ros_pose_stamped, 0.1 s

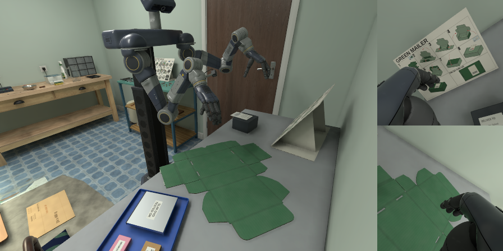R 459 -178 990, -3 -4 -100, 92 -39 -1, 96, tips 15 -12 123, 21 106 124, 4 106 125, -13 107 122, -28 104 102. L 537 220 1098, 0 0 -100, -100 0 0, 96, tips 15 12 123, 21 -106 124, 4 -106 125, -13 -107 122, -28 -104 102. Base. Camera 792 -818 1305, -52 73 -44, 83 55 -5
right_pose: {position: {x: 0.4593, y: -0.1777, z: 0.9895}, orientation: {x: 0.833, y: 0.552, z: -0.024, w: 0.008}}
right_gripper: {position: 0.0960}
right_thumb: {thumb_x: 0.0150, thumb_y: -0.0120, thumb_z: 0.1231}
right_index: {index_x: 0.0211, index_y: 0.1056, index_z: 0.1242}
right_middle: {middle_x: 0.0039, middle_y: 0.1063, middle_z: 0.1253}
right_ring: {ring_x: -0.0126, ring_y: 0.1067, ring_z: 0.1216}
right_little: {little_x: -0.0282, little_y: 0.1044, little_z: 0.1022}
left_pose: {position: {x: 0.5371, y: 0.2203, z: 1.0983}, orientation: {x: 0.707, y: -0.707, z: 0.000, w: 0.002}}
left_gripper: {position: 0.0960}
left_thumb: {thumb_x: 0.0151, thumb_y: 0.0120, thumb_z: 0.1231}
left_index: {index_x: 0.0211, index_y: -0.1057, index_z: 0.1242}
left_middle: {middle_x: 0.0040, middle_y: -0.1062, middle_z: 0.1253}
left_ring: {ring_x: -0.0125, ring_y: -0.1069, ring_z: 0.1215}
left_little: {little_x: -0.0281, little_y: -0.1044, little_z: 0.1022}
base: {forward: 0.0000, left: 0.0000, turn_left: 0.000}

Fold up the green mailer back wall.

right_pose: {position: {x: 0.4475, y: -0.1749, z: 0.9642}, orientation: {x: 0.849, y: 0.527, z: -0.046, w: -0.009}}
left_pose: {position: {x: 0.5372, y: 0.2201, z: 1.0985}, orientation: {x: 0.707, y: -0.707, z: 0.000, w: 0.001}}
